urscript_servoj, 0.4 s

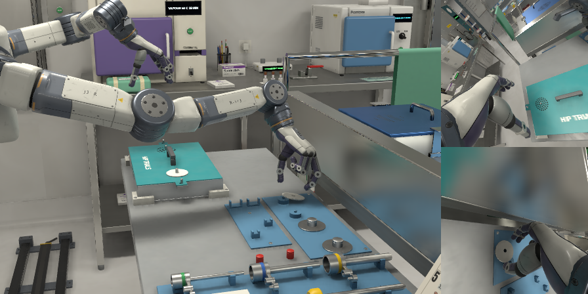R joints 69 19 -38 33 12 -85 49, 730 -399 51, -25 -4 -97, 63 -77 -13, 55, tips 15 12 125, 24 82 125, 6 82 125, -10 40 66, -22 39 60. L joints 98 27 -80 112 65 -96 82, 520 32 259, 0 0 -100, -100 0 0, 96, tips 15 12 123, 21 -106 124, 4 -106 125, -13 -107 122, -28 -104 102. Torso joints 696. Base. Camera -30 -1433 526, 45 85 -29, 88 -47 -1
servoj([1.2109, 0.3284, -0.6664, 0.5724, 0.2094, -1.4809, 0.8485]) # right
rq_move(109) # right
set_thumb([0.015, 0.012, 0.125]) # right
set_index([0.024, 0.082, 0.125]) # right
set_middle([0.006, 0.082, 0.125]) # right
set_ring([-0.010, 0.040, 0.066]) # right
set_little([-0.022, 0.039, 0.060]) # right
servoj([1.7105, 0.4634, -1.3900, 1.9513, 1.1308, -1.6802, 1.4240]) # left
rq_move(0) # left
set_thumb([0.015, 0.012, 0.123]) # left
set_index([0.021, -0.106, 0.124]) # left
set_middle([0.004, -0.106, 0.125]) # left
set_ring([-0.013, -0.107, 0.122]) # left
set_little([-0.028, -0.104, 0.102]) # left
set_torso([0.696])
set_base([0.000, 0.000, 0.0000])

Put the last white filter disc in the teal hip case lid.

servoj([1.1592, 0.3585, -0.6550, 0.6580, 0.2099, -1.4737, 0.8815]) # right
set_thumb([0.015, 0.011, 0.124]) # right
set_index([0.024, 0.082, 0.126]) # right
set_ring([-0.010, 0.040, 0.065]) # right
set_little([-0.021, 0.039, 0.060]) # right
servoj([1.7092, 0.4643, -1.3906, 1.9501, 1.1302, -1.6786, 1.4222]) # left
